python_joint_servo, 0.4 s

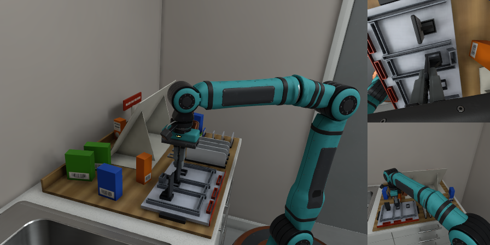R joints -15 -8 101 0 87 121, 557 132 115, 0 0 -100, 96 -29 0, 5. Base. Camera 561 901 554, -1 -93 -36, -100 -1 6
arm.servo_j([-0.259, -0.141, 1.766, 0.002, 1.515, 2.119])
arm.gripper.move(0.005)
base.move(0.000, 0.000, 0.000)

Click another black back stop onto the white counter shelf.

arm.servo_j([-0.258, -0.141, 1.773, 0.002, 1.509, 2.118])
arm.gripper.move(0.000)
